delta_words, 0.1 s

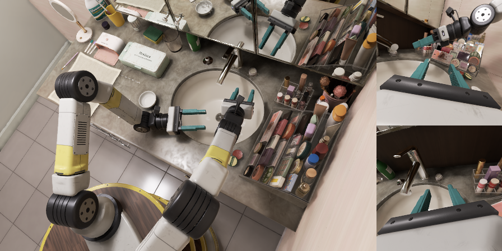R -32 1024 539, 23 53 81, 96 0 -27, 50. L -205 1042 448, 100 0 -6, -6 0 -100, 56. Camera 1937, -23 90 37, 97 25 0

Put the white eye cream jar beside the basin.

done
